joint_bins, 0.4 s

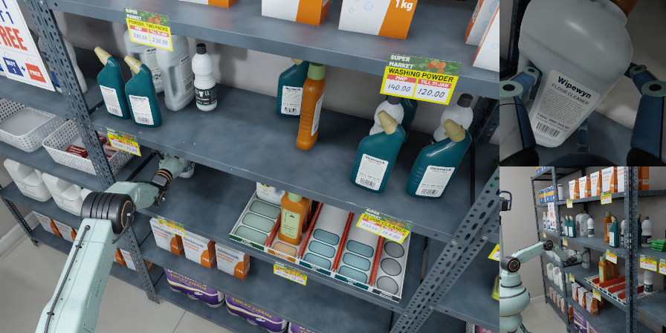R joints -20 66 66 17 -48 77, 832 247 144, 99 12 0, 12 -99 -1, 123, tips 0 -69 147, 61 35 146, -61 35 147. Torso joints 313. Base. Camera -39 -437 1071, 66 30 -69, 41 -91 0

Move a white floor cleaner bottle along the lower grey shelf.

128 128 128 128 128 128 195 128 131 128 117 122 129 138 122 129 128 128 128 128
